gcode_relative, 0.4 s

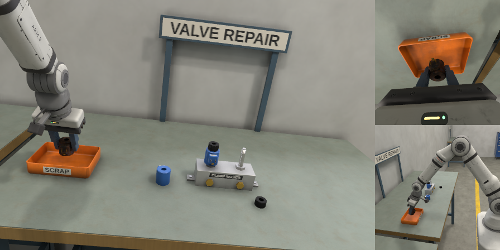R 641 -17 60, 35 -1 -94, 4 100 1, 37. Base. Camera -51 -286 443, 92 -7 -38, -3 -99 12

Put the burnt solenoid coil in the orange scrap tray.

G91 G1 X0.2 Y-0.1 Z-27.1 A0.0 B0.0 C0.0 S1.4
